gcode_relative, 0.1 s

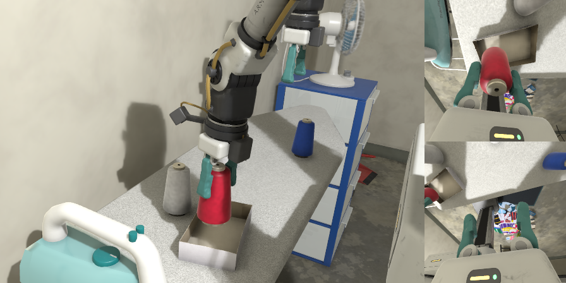R 403 -288 1155, 0 0 -100, 0 -100 0, 72. L 431 -13 1016, 8 -3 -100, -27 -96 1, 48. Camera 179 542 1343, 40 -83 -39, -89 -46 7

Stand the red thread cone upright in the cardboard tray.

T2 G91 G1 X-0.6 Y-0.4 Z-10.4 A0.2 B-0.3 C0.0 S38.0
